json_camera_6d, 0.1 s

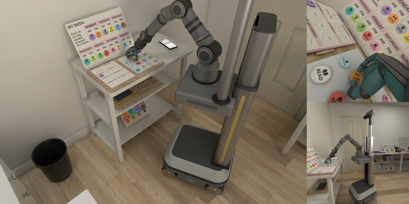R -142 -283 1558, 1 74 68, -87 -33 36, 15, tips 14 19 91, 15 57 91, 5 37 55. Base. Camera 877, -1 -73 -68
{"arm": {"position": [-0.142, -0.283, 1.558], "rotation": [-0.491, 0.592, -0.639, -0.871, -0.329, 0.364], "gripper": 0.015, "thumb": [0.014, 0.019, 0.091], "index": [0.015, 0.057, 0.091], "middle": [0.005, 0.037, 0.055]}, "base": [0.000, 0.000, 0.000]}

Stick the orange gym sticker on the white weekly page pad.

{"arm": {"position": [-0.174, -0.266, 1.533], "rotation": [-0.593, 0.548, -0.590, -0.805, -0.400, 0.438], "gripper": 0.013, "thumb": [0.014, 0.020, 0.090], "index": [0.015, 0.053, 0.090], "middle": [0.005, 0.037, 0.055]}, "base": [0.000, 0.000, 0.000]}
